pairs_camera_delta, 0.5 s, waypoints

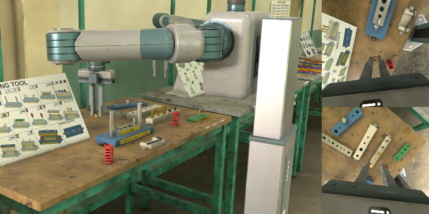R -3 -161 2064, -3 97 24, 98 7 -17, 41. L -243 22 1605, -3 97 24, 98 7 -17, 20. Base. Camera 579, 3 -97 -24

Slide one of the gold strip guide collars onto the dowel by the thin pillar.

R: position x=+0 y=+0 z=+1 rotation rx=+0.0 ry=+0.0 rz=+0.1 | L: position x=+59 y=-35 z=+125 rotation rx=+0.2 ry=+0.1 rz=-0.1 grip=-20 | base forward=+0 left=+0 turn_left=+0.0
